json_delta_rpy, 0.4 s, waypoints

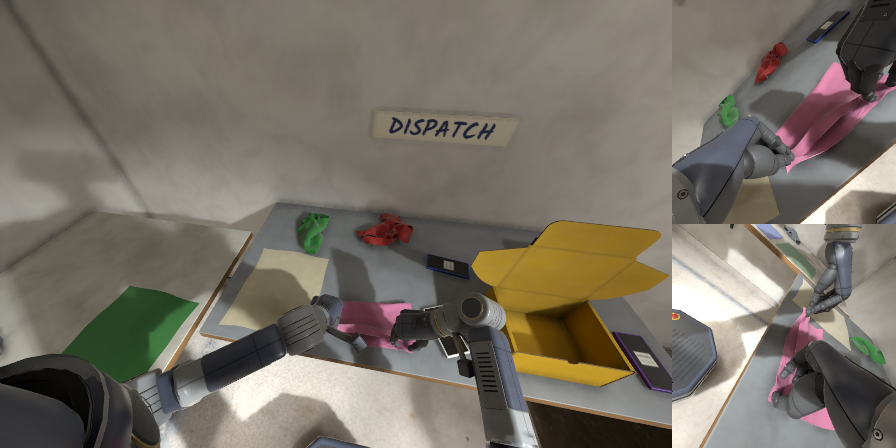R 400 -118 15, 1 1 -100, 7 100 1, 11, tips 15 29 124, 15 66 126, 6 43 74, -10 40 66, -21 39 60. L 402 76 53, 0 0 -100, -98 17 0, 0, tips 14 -49 123, 22 -50 126, 3 -51 127, -13 -47 122, -28 -49 109. Base. Head 10 42. Camera 114 15 685, 73 13 -67, 17 -98 0

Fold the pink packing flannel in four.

{"right": {"position": {"x": -0.2, "y": -1.4, "z": -4.5}, "rotation": {"roll": -0.4, "pitch": 0.3, "yaw": -0.1}, "grip": 0.05, "thumb": {"thumb_x": 0.0, "thumb_y": 6.4, "thumb_z": 0.1}, "index": {"index_x": 0.5, "index_y": -3.5, "index_z": -0.2}, "middle": {"middle_x": -0.5, "middle_y": 0.1, "middle_z": 0.4}, "ring": {"ring_x": 0.0, "ring_y": 0.0, "ring_z": 0.1}, "little": {"little_x": 0.4, "little_y": -0.1, "little_z": -0.7}}, "left": {"position": {"x": 0.4, "y": -0.2, "z": 0.0}, "thumb": {"thumb_x": 8.5, "thumb_y": -41.3, "thumb_z": -27.4}, "index": {"index_x": -3.9, "index_y": 26.1, "index_z": -14.1}, "middle": {"middle_x": 2.5, "middle_y": 17.4, "middle_z": -9.8}, "ring": {"ring_x": 0.0, "ring_y": -0.7, "ring_z": 0.0}, "little": {"little_x": -0.2, "little_y": -0.8, "little_z": 0.0}}}
